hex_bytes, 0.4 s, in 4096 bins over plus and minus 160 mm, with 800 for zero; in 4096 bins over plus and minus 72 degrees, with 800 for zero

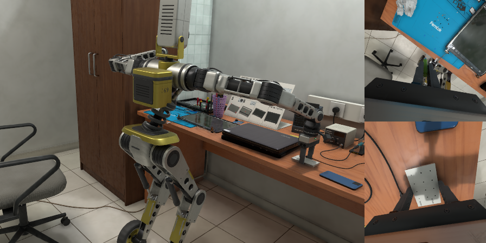R 590 551 1305, -2 100 -1, -75 -2 -66, 64. L -114 355 1931, 0 100 0, 92 0 -40, 10. Base. Camera 1320, 1 29 96, 100 -4 0

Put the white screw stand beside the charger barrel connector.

8047FD83D8008008007CA800800800800800800FF8800800800
